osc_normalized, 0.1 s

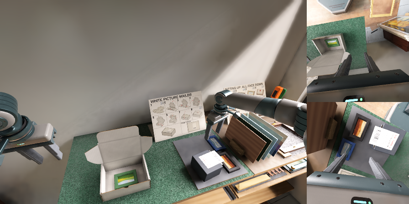R 628 -550 139, -1 1 -100, -26 96 1, 93. L 548 234 330, 26 0 -97, 1 100 0, 50. Base. Camera 141 -27 762, 81 -24 -53, -29 -96 0

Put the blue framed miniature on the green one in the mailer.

[0.026, -0.080, -0.051, 0.001, -0.002, -0.078, -0.45, 0.000, 0.000, 0.000, 0.000, 0.000, 0.000, 0.22, 0.000, 0.000, 0.000]
